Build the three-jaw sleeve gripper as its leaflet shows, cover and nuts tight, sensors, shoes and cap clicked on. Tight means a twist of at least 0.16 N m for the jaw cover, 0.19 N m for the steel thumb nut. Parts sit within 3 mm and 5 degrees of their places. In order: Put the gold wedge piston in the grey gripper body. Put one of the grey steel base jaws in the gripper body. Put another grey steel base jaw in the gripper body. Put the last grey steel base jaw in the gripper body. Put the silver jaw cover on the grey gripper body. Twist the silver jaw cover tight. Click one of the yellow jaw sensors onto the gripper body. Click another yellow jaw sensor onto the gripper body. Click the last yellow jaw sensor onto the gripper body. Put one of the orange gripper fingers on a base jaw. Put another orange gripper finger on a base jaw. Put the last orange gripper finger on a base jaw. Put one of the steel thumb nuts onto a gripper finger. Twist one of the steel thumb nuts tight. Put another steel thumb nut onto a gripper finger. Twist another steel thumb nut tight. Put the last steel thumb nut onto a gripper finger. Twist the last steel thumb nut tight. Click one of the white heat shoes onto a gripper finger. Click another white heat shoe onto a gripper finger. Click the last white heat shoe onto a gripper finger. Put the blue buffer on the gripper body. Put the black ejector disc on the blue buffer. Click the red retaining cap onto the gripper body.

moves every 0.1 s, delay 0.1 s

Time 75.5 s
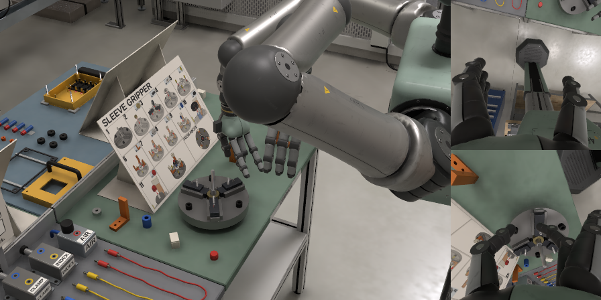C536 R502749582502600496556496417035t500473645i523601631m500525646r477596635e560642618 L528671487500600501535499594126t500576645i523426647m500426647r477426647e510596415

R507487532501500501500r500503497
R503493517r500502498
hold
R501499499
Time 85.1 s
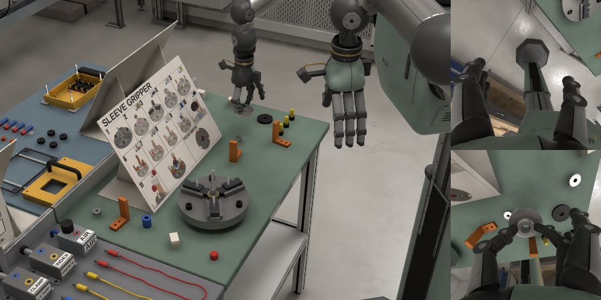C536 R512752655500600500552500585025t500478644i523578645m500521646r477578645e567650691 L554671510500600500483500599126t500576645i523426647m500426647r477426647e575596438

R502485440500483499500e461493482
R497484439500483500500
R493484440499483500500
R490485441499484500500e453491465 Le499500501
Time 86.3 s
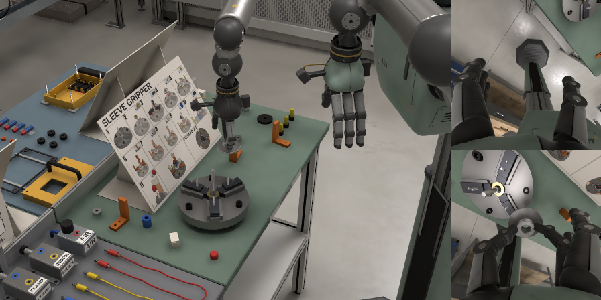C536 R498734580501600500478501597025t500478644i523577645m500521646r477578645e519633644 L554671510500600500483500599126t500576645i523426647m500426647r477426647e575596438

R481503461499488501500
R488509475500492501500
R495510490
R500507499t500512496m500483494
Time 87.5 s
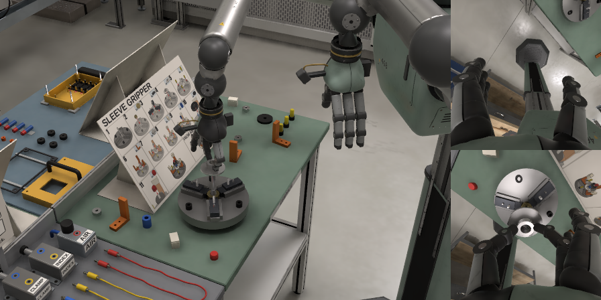C536 R489737562501600499460501592025t500478644i523577645m500520646r477578645e513635625 L554671510500600501483499599126t500576645i523426647m500426647r477426647e575596438

hold
hold
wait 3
R501500500501499500500
R501502500503499501500
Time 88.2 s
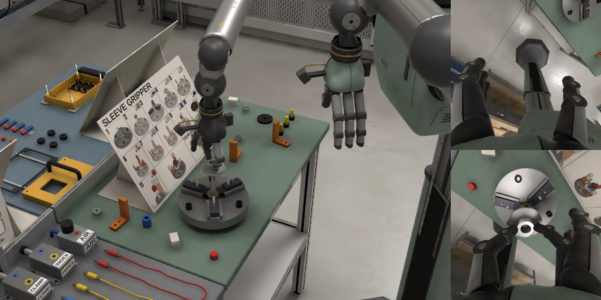C536 R489737563501600499460501592025t500478644i523577645m500520646r477578645e513635625 L554671510500600501483500599126t500576645i523426647m500426647r477426647e575596438

R501507500502499501500
R501512501
R501518501
R501522501
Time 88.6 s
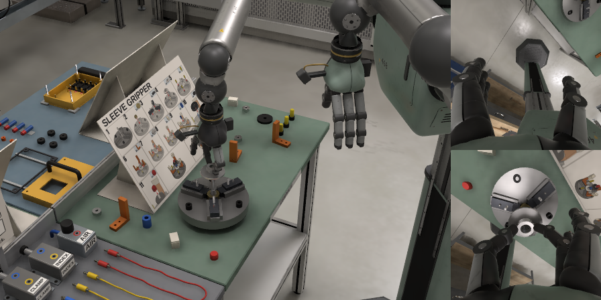C536 R489741563501600502459499591025t500478644i523577645m500520646r477578645e513636623 L554671509500600501483499599126t500576645i523426647m500426647r477426647e575596438

R501524501
R500522501
R501517500
R502511500
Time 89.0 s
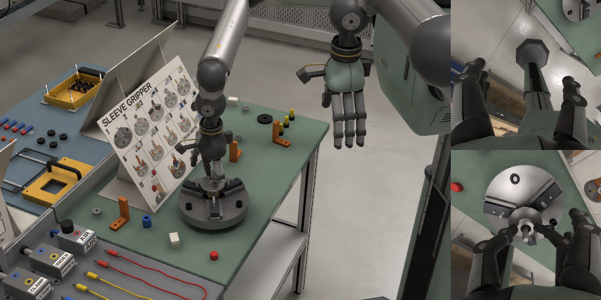C536 R489752563501600502459499591025t500478644i523577645m500520646r477578645e512643621 L554671510500600500483500599126t500576645i523426647m500426647r477426647e575596438

R501506500
R501504500
R501504501
R501504501
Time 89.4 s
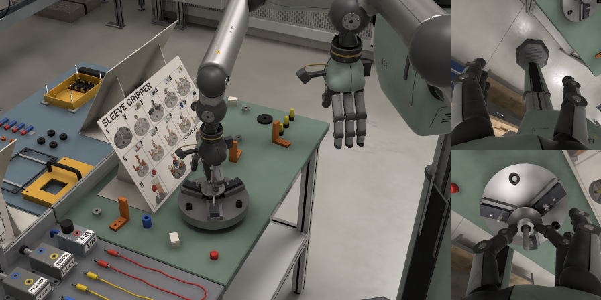C536 R489755563501600502459499591025t500478644i523577645m500520646r477578645e512645620 L554671510500600501483500599126t500576645i523426647m500426647r477426647e575596438

hold
R501500500
hold
hold
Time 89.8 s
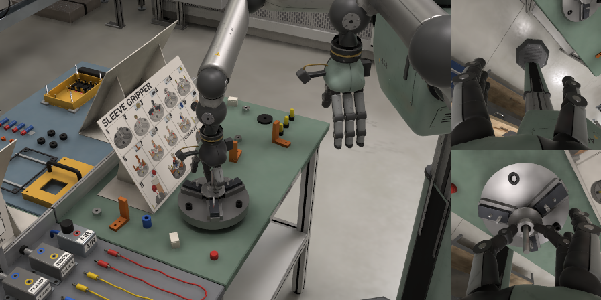C536 R489756563501600502459499591025t500478644i523577645m500520646r477578645e512646620 L554671510500600501483500599126t500576645i523426647m500426647r477426647e575596438

R501500501
R501502501
R501503501
R501502500
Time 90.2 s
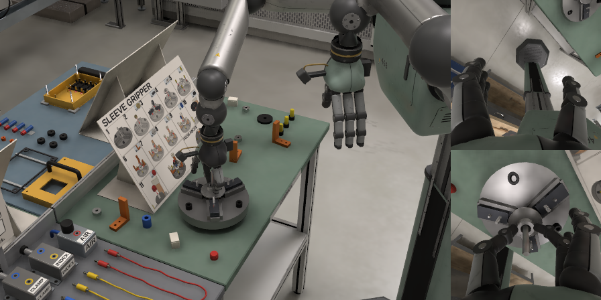C536 R489757563501600502459499591025t500478644i523577645m500520646r477578645e512646620 L554671510500600501483499599126t500576645i523426647m500426647r477426647e575596438

R501501500
hold
hold
R501500501499521501500
R502500501498543501500
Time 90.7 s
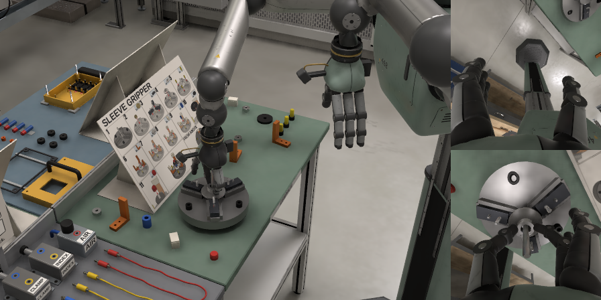C536 R489758563501600502459499591025t500478644i523577645m500520646r477578645e512647620 L554671510500600501483500599126t500576645i523426647m500426647r477426647e575596438

R502500500498550500500
R502500500498551500500
R502500500499551501500e501511503
R503500499500551500500
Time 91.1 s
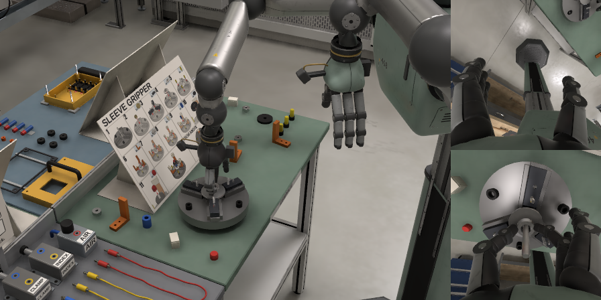C536 R489758563501600499527501596025t500478644i523577645m500520646r477578645e513653624 L554671510500600500483500599126t500576645i523426647m500426647r477426647e575596438

R502500499500551500500
R502500499499551500500
R503500499499552500500
R502500499500551500500e500503497
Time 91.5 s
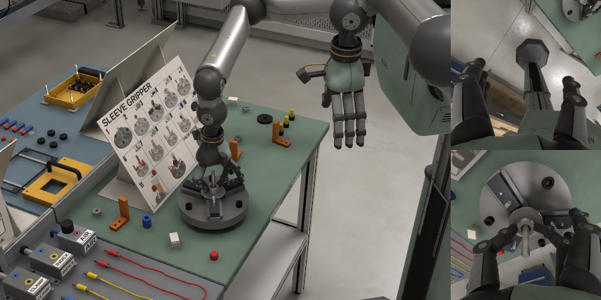C536 R489758563500600499586500550025t500478644i523577645m500520646r477578645e513657625 L554671510500600501483500599126t500576645i523426647m500426647r477426647e575596438

R502500499500550500500e499498496
R502500498500552501500t500515494m500480492e499498496
R502500499500552501500e500500498
R502500499499550500500e500501499
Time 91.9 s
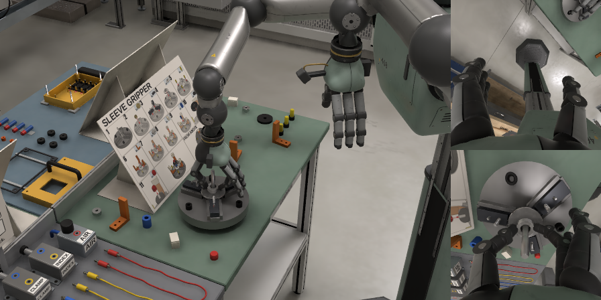C536 R489758563500600500597500475025t500477644i523577645m500519646r477578645e513658625 L554671510500600500483500599126t500576645i523426647m500426647r477426647e575596438

R501500499499551500500e500500499
R501499499500551500500
R501499499500551500500e499499496
R501500499500551500500
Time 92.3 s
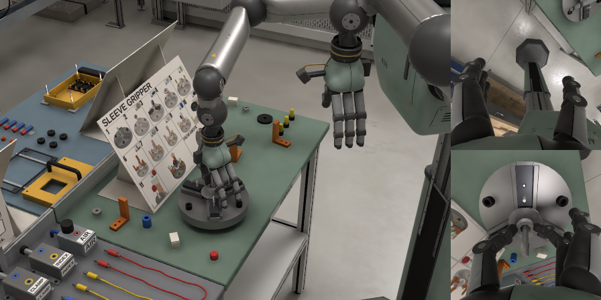C536 R489758563501600500553499415025t500477644i523577645m500519645r477578645e513659625 L554671510500600500483500599126t500576645i523426647m500426647r477426647e575596438

R501499499500551501500e500500498
R501499499499551501500e499499497
R501500500499551500500e499501497
R501499500499552500500e499499498
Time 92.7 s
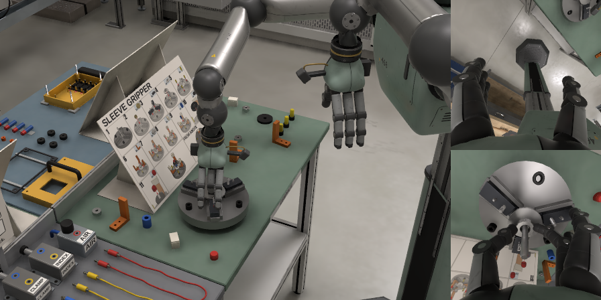C536 R489758562500600500479500402025t500477644i523577645m500519645r477578645e513658625 L554671510500600500483500599126t500576645i523426647m500426647r477426647e575596438

R501500500500552500500
R501500500500551500500e500503498
R502499500500551500500e500500498
R502500500500547501500
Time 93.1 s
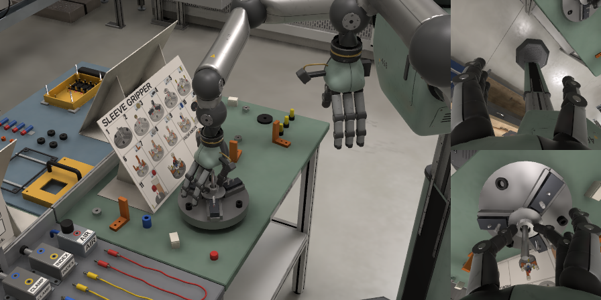C536 R489758562501600499416500445025t500477644i523577645m500519645r477578645e513658625 L554671510500600500483500599126t500576645i523426647m500426647r477426647e575596438

R502500500500529500500
R502499500500511500500
hold
hold
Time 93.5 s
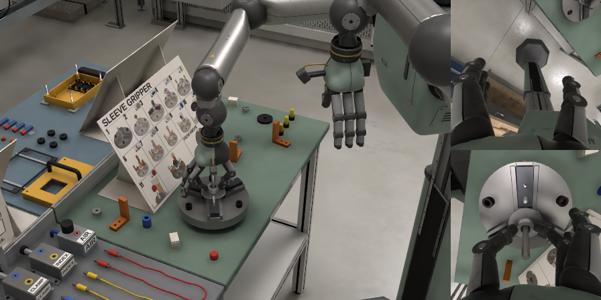C536 R489758563500600500401500488025t500478644i523577645m500520646r477578645e514660625 L554671510500600500483500599126t500576645i523426647m500426647r477426647e575596438

R502500500500499500500t500512496m500484495
R502499500500498500500t500504499m500495499
Rt500499500m500500501
R501498500500497500500m500500499
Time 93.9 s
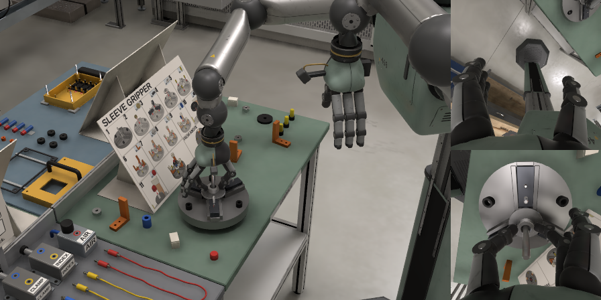C536 R489758563500600500401500487026t500477644i523577645m500521646r477578645e514660626 L554671510500600500483500599126t500576645i523426647m500426647r477426647e575596438

R501495500500489500500t500499500m500500499
R501492500500479500500t500499500m500500499e498490498
R501493500500466500500t500497500m500502500e498487498
R501497500500454500500t500495500i500502499m500504500r500502499e498488496
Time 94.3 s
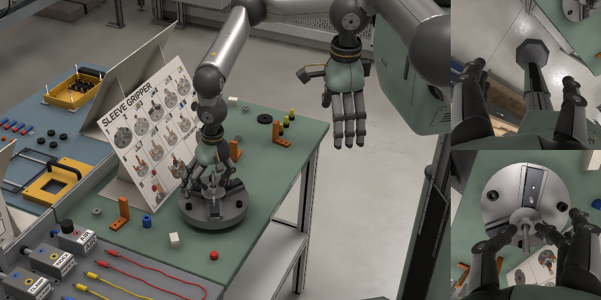C536 R489756562500600499407500464029t500476644i523577645m500523646r477578645e513658626 L554671510500600500483500599126t500576645i523426647m500426647r477426647e575596438

R501499501500450500500i500512493m500505500r500513493
R500499501501449500500i500514492m500504501r500514492
R500499500501449500500t500498501i500514492r500514492
R500499500500449500500i500514491r500513491e498488494
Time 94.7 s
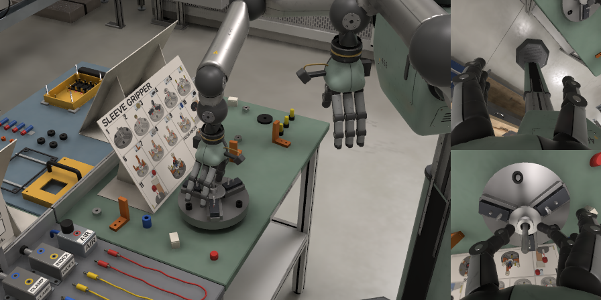C536 R489756562500600500457500410038t500471644i523588639m500527646r477589639e513653624 L554671510500600500483500599126t500576645i523426647m500426647r477426647e575596438

R501499501500450500500i500511492r500511492
R501499501501449500500t500499500i500508494r500507494
R502499501501449500500e500487490
R501499500500449500500r500502498
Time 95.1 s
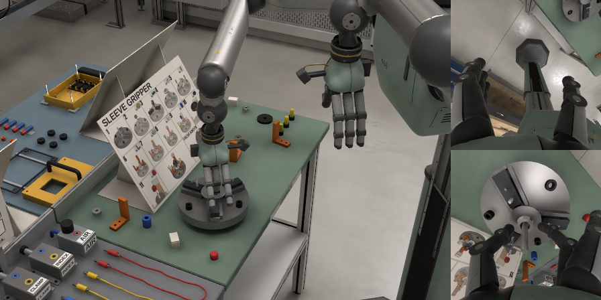C536 R489756562500600500532500405040t500470645i523602630m500528647r477601631e512648623 L554671510500600500483500599126t500576645i523426647m500426647r477426647e575596438

R501499501500449500500
R501499501501449500500
R500498501501449500500e500486489
R501499501500449500500
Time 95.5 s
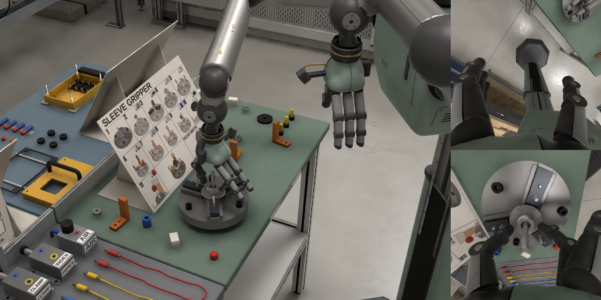C536 R489756562500600500589499454041t500470645i523602629m500528647r477602629e512642620 L554671510500600500483500599126t500576645i523426647m500426647r477426647e575596438

R501499501500449500500e500495496
R501499501501449500500e499500497
R501500501501449500500e499503498
R501500501500449500500e500502500
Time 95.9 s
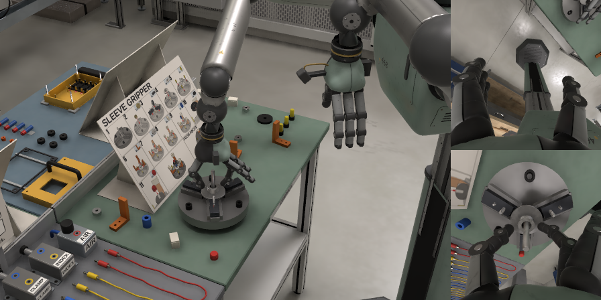C536 R489756562501600500596500529041t500470645i523602629m500528647r477602629e512638618 L554671510500600501483499599126t500576645i523426647m500426647r477426647e575596438

R501499501500448500500e500500500
R501498501501448500500e500500499
R501499500501449500500e500499497
R501500500500449500500e500502500
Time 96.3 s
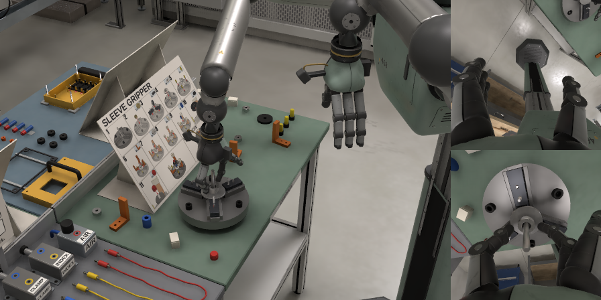C536 R489755563500600499556500583041t500470645i523602629m500528647r477602629e512638618 L554671510500600501483500599126t500576645i523426647m500426647r477426647e575596438

R500498500500448500500e500499500
R501499501501449500500e499503499
R501500501501450500500e499503498
R501501501500451500500t500502500m500498500e500502499
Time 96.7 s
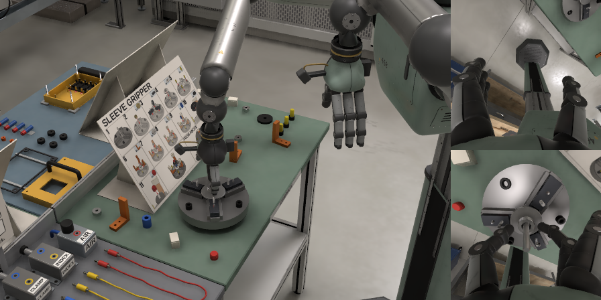C536 R489755563501600500472500596041t500470645i523602629m500528647r477602629e512638618 L554670510500600501483499599126t500576645i523426647m500426647r477426647e575596438

R500503500500462500500t500505500m500495500
R501505501500474500500t500508500m500495500
R501504500500487500500t500505500m500495500
R501502500500501500500t500505500m500495500
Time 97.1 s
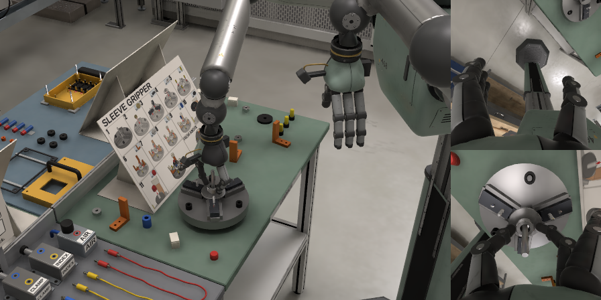C536 R489757563501600499429501571032t500474645i523602629m500524647r477602629e512638617 L554671510500600501483499599126t500576645i523426647m500426647r477426647e575596438

R501500501500522500500t500499500m500495500
R501500501500541500500t500504499m500494498r500499501
R502500501500550500500t500511496i500497503m500485494r500494505
R503500501499551501500t500516494i500493506m500477490
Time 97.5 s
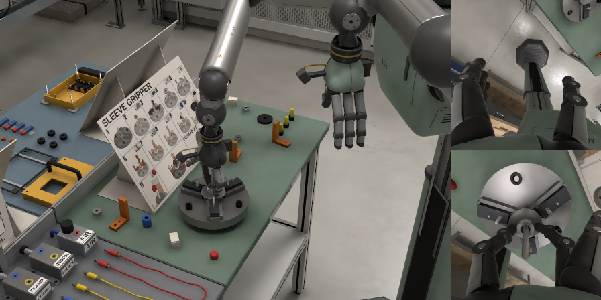C536 R489758563501600500463501593027t500476645i523602629m500521647r477602630e512641618 L554671510500600501483499599126t500576645i523426647m500426647r477426647e575596438

R503500500499551501500i500493506r500494505
R503499500500551500500t500515495i500493506m500477491r500494505
R503499499500550500500t500515495i500493505r500493505
R503499499499551500500i500494504r500493505
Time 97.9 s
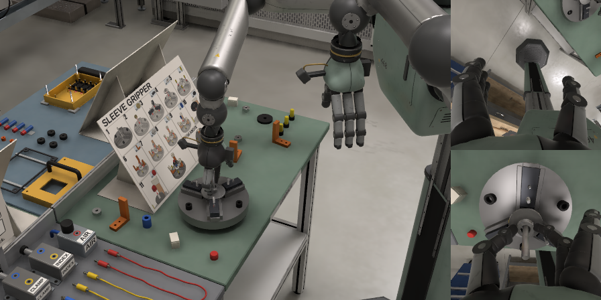C536 R489758563500600500538500592025t500477644i523594636m500520646r477595636e512648622 L554671510500600500483500599126t500576645i523426647m500426647r477426647e575596438

R503499499499551500500i500495503r500493504
R503500499499551500500i500495503r500493504
R503500498499550500500i500494503r500494503e501510501
R502499498500550500500i500494503m500478491r500494503
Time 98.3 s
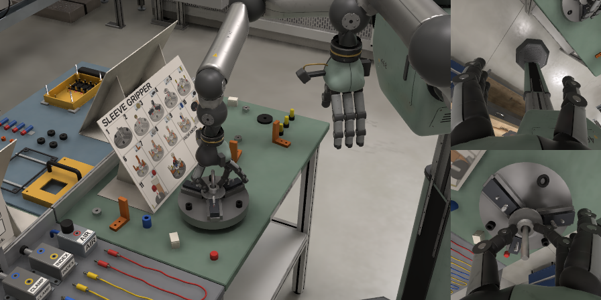C536 R489758563500600499592500540024t500477644i523588641m500520646r477586641e513654625 L554671510500600500483500599126t500576645i523426647m500426647r477426647e575596438

R502500498500550500500i500495503r500494503
R502500497499551500500i500495502r500495502
R502500498499551500500e500505498
R502500498500551500500e499500495
